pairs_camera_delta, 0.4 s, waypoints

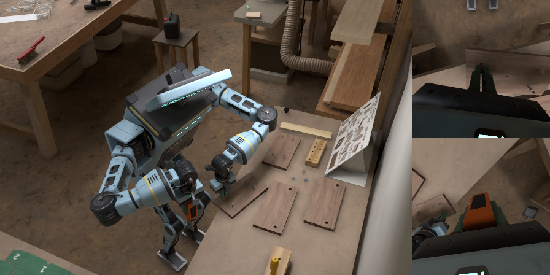R -63 280 1612, 5 74 68, -82 42 -39, 42. L 80 268 1883, 6 73 68, 81 -43 39, 6. Base. Camera 2312, -5 -73 -68

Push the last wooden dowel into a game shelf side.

R: position x=+0 y=-1 z=+0 grip=-10 | L: position x=+0 y=+9 z=+8 rotation rx=-0.1 ry=+0.0 rz=+0.0 grip=-6 | base forward=+0 left=+0 turn_left=+0.0
